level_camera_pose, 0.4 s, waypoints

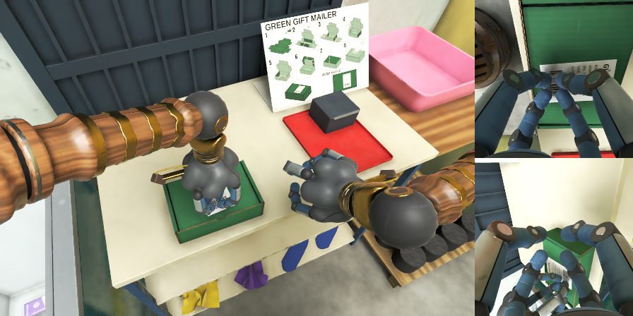R 149 540 371, -26 67 70, -50 52 -69, 34, tips 0 -27 179, 27 0 179, 0 27 179, -27 0 179. L -58 612 352, 0 100 0, -90 0 43, 16, tips 0 17 179, 18 0 179, 0 -18 179, -18 0 179. Base. Camera 1530, 0 78 62, 100 0 0
R537635343474567570450552431034t500500500i500500500m500500500r500500500 L485653338500600500410500543016t500500500i500500500m500500500r500500500 B500500500

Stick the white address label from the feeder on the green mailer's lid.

R537635343474567570450552431050t500489500i510500499m500511500r489500500 L483644336500600500410500543031t500511500i511500500m500489500r489500500
